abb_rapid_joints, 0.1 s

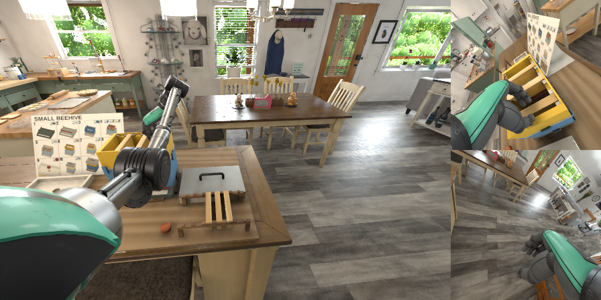R joints 64 101 -30 117 97 -83 22, 366 -405 1350, 0 0 -100, 100 -1 0, 34, tips 15 22 124, 21 72 125, 4 72 125, -13 72 122, -27 74 109. L joints 64 28 11 47 -37 -112 86, 484 607 1166, 6 3 -100, 63 -78 1, 23, tips 15 -27 124, 24 -66 126, 7 -65 125, -10 -41 58, -22 -41 52. Torso joints 421. Base. Head 31 32. Camera 79 47 1502, 72 44 -53, 52 -85 0
T_ROB_R: MoveAbsJ [63.8,100.7,-30.4,116.8,97.0,-82.6,21.6], vmax, fine, tool0;
T_ROB_R: g_MoveTo 34.4;
T_ROB_R: Set_thumb [15.0,22.4,124.4];
T_ROB_R: Set_index [20.8,71.7,125.4];
T_ROB_R: Set_middle [4.4,71.8,125.3];
T_ROB_R: Set_ring [-12.7,72.0,121.9];
T_ROB_R: Set_little [-27.3,73.9,109.0];
T_ROB_L: MoveAbsJ [63.6,27.7,10.6,47.0,-37.0,-112.3,86.0], vmax, fine, tool0;
T_ROB_L: g_MoveTo 23.5;
T_ROB_L: Set_thumb [15.1,-27.1,123.8];
T_ROB_L: Set_index [24.1,-66.2,125.6];
T_ROB_L: Set_middle [6.6,-65.1,125.0];
T_ROB_L: Set_ring [-10.4,-41.3,57.5];
T_ROB_L: Set_little [-22.3,-40.9,52.3];
Set_torso [421.0];
Set_base [0.0,0.0,0.0];
Set_head [31.3,31.9];

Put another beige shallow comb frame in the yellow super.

T_ROB_R: g_MoveTo 34.2;
T_ROB_R: Set_thumb [15.2,22.4,124.4];
T_ROB_R: Set_middle [4.4,71.4,125.3];
T_ROB_R: Set_ring [-12.7,71.2,121.9];
T_ROB_R: Set_little [-27.3,74.0,109.0];
T_ROB_L: MoveAbsJ [63.3,27.7,10.6,47.5,-36.9,-112.5,85.8], vmax, fine, tool0;
T_ROB_L: g_MoveTo 23.9;
T_ROB_L: Set_thumb [15.3,-26.7,123.8];
T_ROB_L: Set_index [24.1,-66.7,125.6];
T_ROB_L: Set_middle [6.6,-66.0,125.2];
T_ROB_L: Set_ring [-10.5,-40.9,59.7];
T_ROB_L: Set_little [-22.1,-40.0,54.5];
Set_head [31.2,31.9];
